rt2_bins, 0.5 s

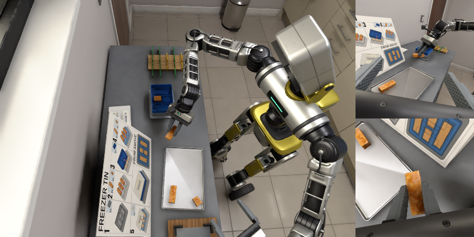R 475 -136 97, 48 31 -82, 54 -84 0, 24. L 452 261 220, 16 -99 -7, -99 -15 -8, 110. Base. Camera 701 256 1028, -26 -42 -87, -91 40 8

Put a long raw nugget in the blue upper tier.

0 113 47 133 128 127 54 255 128 128 128 128 128 128 0 128 128 128
